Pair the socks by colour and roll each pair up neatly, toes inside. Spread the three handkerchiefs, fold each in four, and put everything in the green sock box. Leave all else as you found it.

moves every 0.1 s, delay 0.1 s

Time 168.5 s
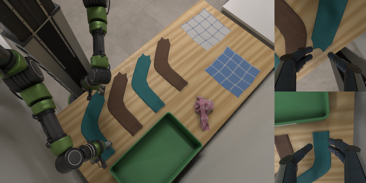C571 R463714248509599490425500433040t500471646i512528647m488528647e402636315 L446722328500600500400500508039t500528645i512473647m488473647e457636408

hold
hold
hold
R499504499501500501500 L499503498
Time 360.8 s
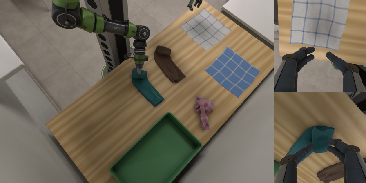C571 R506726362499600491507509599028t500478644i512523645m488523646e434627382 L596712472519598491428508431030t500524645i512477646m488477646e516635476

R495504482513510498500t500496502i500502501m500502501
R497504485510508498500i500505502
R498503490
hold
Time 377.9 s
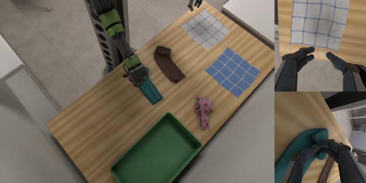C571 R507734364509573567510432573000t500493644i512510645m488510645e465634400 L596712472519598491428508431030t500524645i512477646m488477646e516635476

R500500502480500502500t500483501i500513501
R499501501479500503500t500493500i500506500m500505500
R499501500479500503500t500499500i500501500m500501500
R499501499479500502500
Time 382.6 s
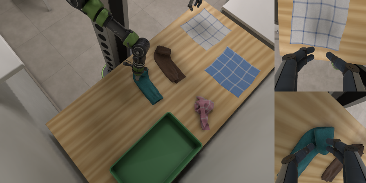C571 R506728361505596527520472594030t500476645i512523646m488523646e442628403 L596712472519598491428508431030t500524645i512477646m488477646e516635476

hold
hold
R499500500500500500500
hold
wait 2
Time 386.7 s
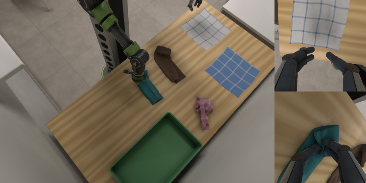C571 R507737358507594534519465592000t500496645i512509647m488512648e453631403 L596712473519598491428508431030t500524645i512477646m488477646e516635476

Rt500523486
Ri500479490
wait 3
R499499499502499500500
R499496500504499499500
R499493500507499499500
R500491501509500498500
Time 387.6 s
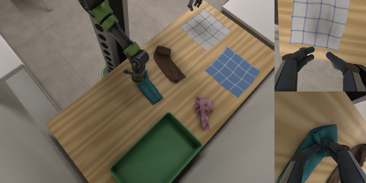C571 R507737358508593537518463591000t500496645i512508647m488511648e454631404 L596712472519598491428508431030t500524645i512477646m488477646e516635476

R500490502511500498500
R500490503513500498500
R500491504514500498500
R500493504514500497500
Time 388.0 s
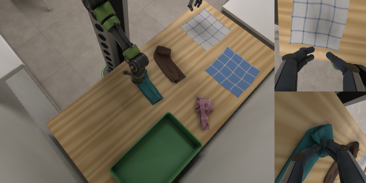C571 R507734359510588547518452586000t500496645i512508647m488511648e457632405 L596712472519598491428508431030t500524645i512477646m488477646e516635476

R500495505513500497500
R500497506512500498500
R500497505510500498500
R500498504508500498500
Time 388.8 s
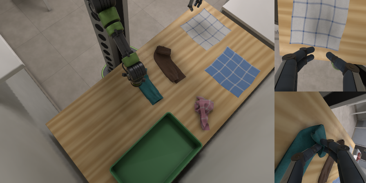C571 R507731362514574565515433573000t500496645i512508647m488511648e464634402 L596712472519598491428508431030t500524645i512477646m488477646e516635476

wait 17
R500499502501500500500
R500499505502500500500
R501498508503500500500
R501498510504500500500
R501498512504500499500
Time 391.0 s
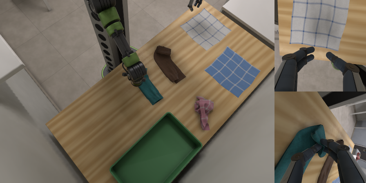C571 R507731363514573567515432572000t500496644i512508647m488511648e464634402 L596712472519598491428508431030t500524645i512477646m488477646e516635476

R500499513505500499500
R501500513504500499500
R501500513504500499500
R501501513503500500500
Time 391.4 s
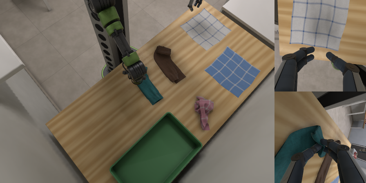C571 R508730367514570570514428568000t500496644i512508647m488511648e463634402 L596712472519598491428508431030t500524645i512477646m488477646e516635476

R501502513503500500500
R501502511
R501502508
hold
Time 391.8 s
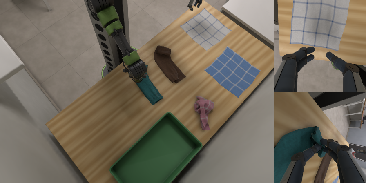C571 R509731371514567572514426566000t500496644i512508647m488511648e462633402 L596712472519598491428508431030t500524645i512477646m488477646e516635476

R500500502
hold
hold
R499501499504500498500
R499503499508501497500
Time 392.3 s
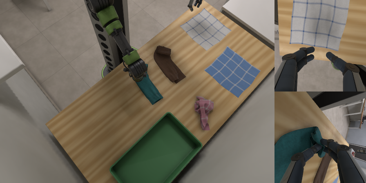C571 R509731372514567573514426566000t500496644i512508647m488511648e462633402 L596712472519598491428508431030t500524645i512477646m488477646e516635476

R498504497511501497500
R499505497511500498500
R499505496504499499500
R499505496497498500500
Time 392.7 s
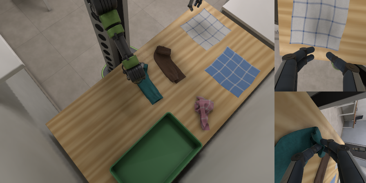C571 R509732372517559579512419558000t500496644i512508647m488511648e466635398 L596712472519598491428508431030t500524645i512477646m488477646e516635476

R498503497
hold
hold
hold
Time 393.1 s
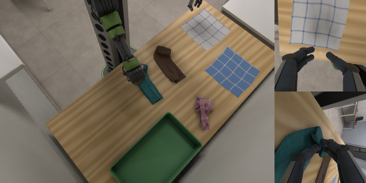C571 R508733371515561578511421560000t500496644i512508647m488511648e467635398 L596712472519598491428508431030t500524645i512477646m488477646e516635476

R500500500
hold
R500500501498500501500t500519488i500484491m500479489
R500499502494499502500t500502496i500498496m500494495
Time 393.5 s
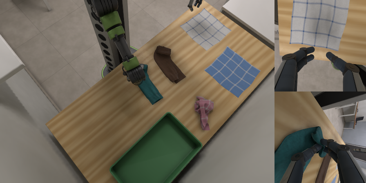C571 R508734371515561578511421560000t500496644i512508647m488511648e466635398 L596712472519598491428508431030t500524645i512477646m488477646e516635476

R500498504490499502500t500482501i500514500m500511498
R501497505485498503500t500476502i500520501m500517499
R501497504481499503500t500475502i500520501m500518500
R501497503478499504500t500488500i500511500m500510500
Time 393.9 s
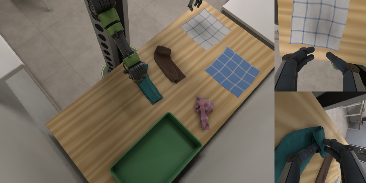C571 R509733371513569572512427567019t500482645i512518646m488519646e462634401 L596712472519598491428508431030t500524645i512477646m488477646e516635476

R499498501477499504500t500496500i500504500m500503500
R499499499477500504500
R499499498477500503500i500499500
R500499498476500503500i500499500
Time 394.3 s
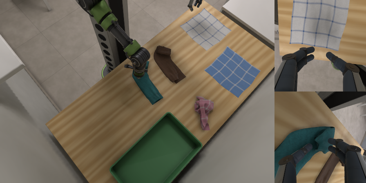C571 R509733371508586551515448584041t500470645i512529647m488528646e450631404 L596712472519598491428508431030t500524645i512477646m488477646e516635476

R500498498476500503500
R500498498476500503500
R500498497476500503500
R500497497476500503500
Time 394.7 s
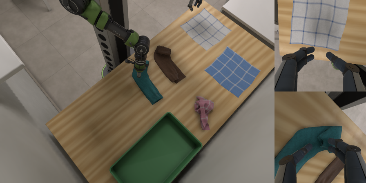C571 R508733370503597525516474595041t500470645i512528647m488528647e440629394 L596712472519598491428508431030t500524645i512477646m488477646e516635476

R500496497477500503500
R500496498478500503500
R500496498481500503500
R500497499484500503500
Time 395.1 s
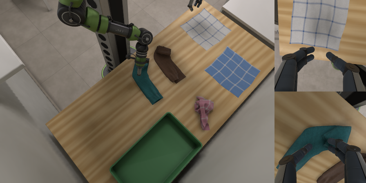C571 R508732368499600498517502599041t500470645i512528647m488528647e440629380 L596712472519598491428508431030t500524645i512477646m488477646e516635476

R500497499489500502500
hold
hold
hold
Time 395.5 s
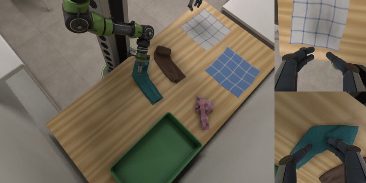C571 R508731367497598483516518597041t500470645i512528647m488528647e444631374 L596712472519598491428508431030t500524645i512477646m488477646e516635476

hold
hold
R500498503502501499500t500505500i500496500m500496500
R500495506505501499500t500506499i500495499m500496499
R501492511508502498500t500503500i500497500m500497500
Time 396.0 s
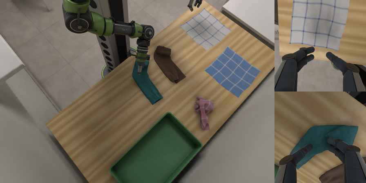C571 R508731368497599483517517597036t500473645i512526647m488526646e444631374 L596712472519598491428508431030t500524645i512477646m488477646e516635476

R502492515511502498500t500507498i500495499m500495499
R502493518513502497500t500513496i500489498m500489498
R502496520515502497500t500499501i500500501m500500501
R502498521515502497500i500504501m500503501
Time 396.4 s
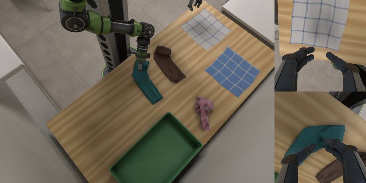C571 R509728374500600499519501598019t500482643i512518646m488519645e440629375 L596712472519598491428508431030t500524645i512477646m488477646e516635476

R503499521515501497500
R503500519515501497500
R503501516514500497500t500499500i500501500
R502502513512500498500
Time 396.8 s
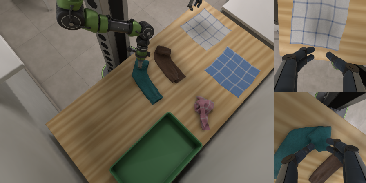C571 R510728381504599516521484596031t500475646i512524647m488523646e438628377 L596712472519598491428508431030t500524645i512477646m488477646e516635476

R502502510509500498500
hold
hold
hold
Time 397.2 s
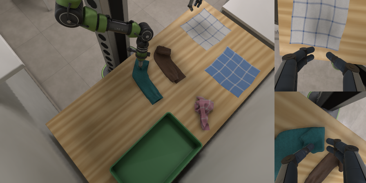C571 R511729384505597524520476595031t500475646i512524647m488523646e437628379 L596712472519598491428508431030t500524645i512477646m488477646e516635476

hold
R499502502
R498505503499501501500
R498510504498502501500
R498513504497503501500
R499515503497502500500
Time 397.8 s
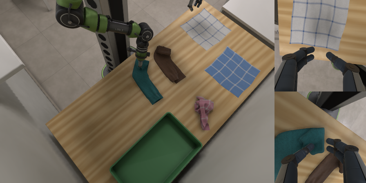C571 R511731385505597522522477595032t500475646i512524647m488523646e439629377 L596712472519598491428508431030t500524645i512477646m488477646e516635476

R499515502497501501500
R500513502
R501510501
R500506501499500500500
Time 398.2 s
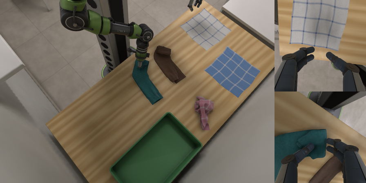C571 R510735385504598519523480595031t500475646i512524647m488523646e442630376 L596712472519598491428508431030t500524645i512477646m488477646e516635476

hold
hold
Rt500499500
hold
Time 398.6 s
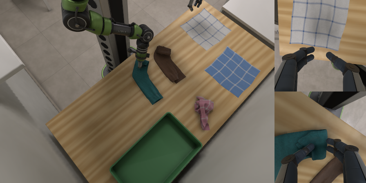C571 R510737385504598518523481595031t500476645i512524647m488523646e443630376 L596712472519598491428508431030t500524645i512477646m488477646e516635476

hold
R500500499502500499500t500504500i500495500m500495500
R499500499504500499500
R499501498505500499500i500495500m500495500
R499501498506500499500t500504501i500495500m500495500
R499501498506500498500i500495500m500495500
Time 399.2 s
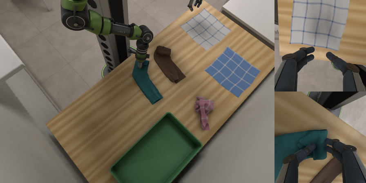C571 R511737385505597522523477595022t500480645i512519647m488519647e441630378 L596712472519598491428508431030t500524645i512477646m488477646e516635476

R499501498506500498500t500504501i500495500m500495500
R499501498505500498500t500505500i500495500m500495500
R499502498505500499500t500505500i500495500m500495500
R499502498506500499500t500505500i500494500m500495500
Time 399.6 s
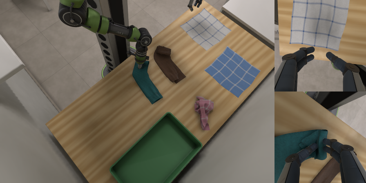C571 R510737384507596528523471593011t500485645i512514647m488513647e439629382 L596712472519598491428508431030t500524645i512477646m488477646e516635476

R499501498506500499500t500504500i500494500m500495500
R499501498506500498500t500504501i500494500m500494500
R499501498505500498500t500504500i500493499m500494499
Rt500505500i500493499m500493499
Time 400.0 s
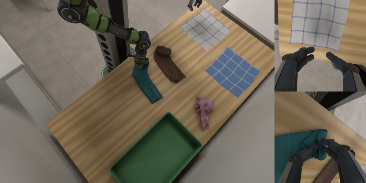C571 R510737383508593535522464591002t500490646i512509648m488509648e439629387 L596712472519598491428508431030t500524645i512477646m488477646e516635476

Rt500502500i500492499m500493499
Rt500501500i500494499m500492499
Rt500507497i500492497m500493497
Rt500517492i500485493m500486493
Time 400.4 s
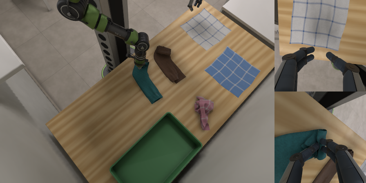C571 R510737383509593536522462590000t500491646i512507649m488507648e439629388 L596712472519598491428508431030t500524645i512477646m488477646e516635476

Rt500526486i500478488m500479489
Rt500527484i500476487m500477487
Rt500525485
Ri500478488
Rm500478488
R499499500502500500500
R499497499504500500500
R499495499508500499500
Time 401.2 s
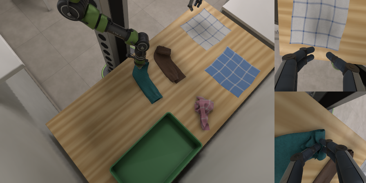C571 R510737383509592537522462590000t500493645i512505648m488506648e439629389 L596712472519598491428508431030t500524645i512477646m488477646e516635476

R499492498511499498500
R500490497514499497500
R500489496515499497500
R500490496516499496500
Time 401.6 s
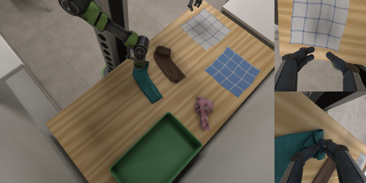C571 R510734383511587548520451585000t500494645i512505648m488506648e441629396 L596712472519598491428508431030t500524645i512477646m488477646e516635476

R499491495517499496500
R499492494517499496500
R498492494517499496500
R498493494517499497500
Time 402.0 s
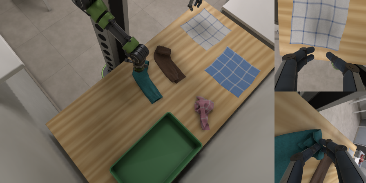C571 R510731382514576564517435574000t500494645i512505648m488506648e449630404 L596712472519598491428508431030t500524645i512477646m488477646e516635476

R498495493517499497500
R498496492518499497500
R498497490518499496500
R498497489517499496500
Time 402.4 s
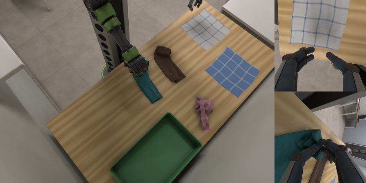C571 R509729380516561578514421559000t500494645i512505648m488506648e460633404 L596712472519598491428508431030t500524645i512477646m488477646e516635476

R497497488516500497500
R497498489514500497500
R497499491511500498500
R498499494508500498500
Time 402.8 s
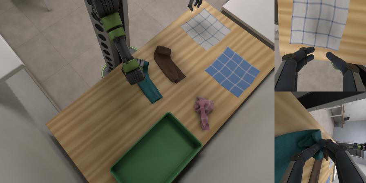C571 R509727376519542589509409541000t500494645i512505648m488506648e470635394 L596712472519598491428508431030t500524645i512477646m488477646e516635476

hold
hold
hold
hold
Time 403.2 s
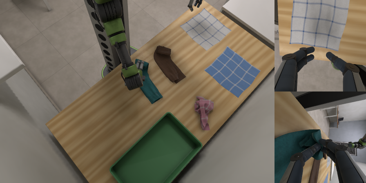C571 R508727375519537591508407536000t500494645i512505648m488506648e471636391 L596712472519598491428508431030t500524645i512477646m488477646e516635476

R500501501496500501500
R500501502492500502500
R500501504487499503500
R500501506483499503500
R500501507480500503500
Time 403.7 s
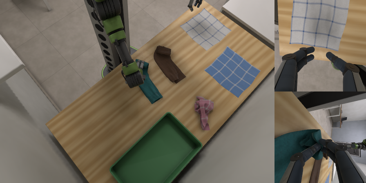C571 R509728375517546587510411545000t500494645i512505648m488506648e467635397 L596712472519598491428508431030t500524645i512477646m488477646e516635476

R500502507477500504500
R500502506476500504500
R501502506476500504500
R501503506476500504500
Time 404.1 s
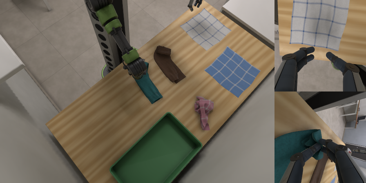C571 R509729377514568572514427567000t500494645i512505648m488506648e455631405 L596712472519598491428508431030t500524645i512477646m488477646e516635476

R501504506477500504500
R500504505478500504500
R500504504479500504500
R501503503483501503500
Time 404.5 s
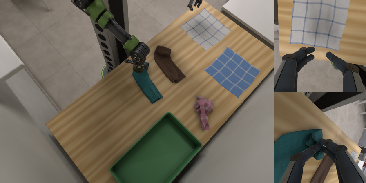C571 R509731378509586551517449584000t500494645i512505648m488506648e442629400 L596712472519598491428508431030t500524645i512477646m488477646e516635476

R501503502486501502500
hold
R500501501496500500500
hold
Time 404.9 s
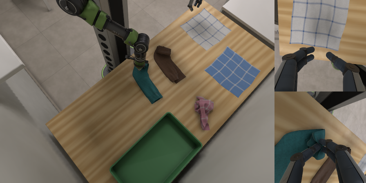C571 R509732379507593537519462591000t500494645i512505648m488506648e438628393 L596712472519598491428508431030t500524645i512477646m488477646e516635476

hold
hold
R500500500499500500500t500523486i500479488
R500500499498500501500t500514491i500488492m500487492
R500500498496500501500t500496498i500506498m500504497
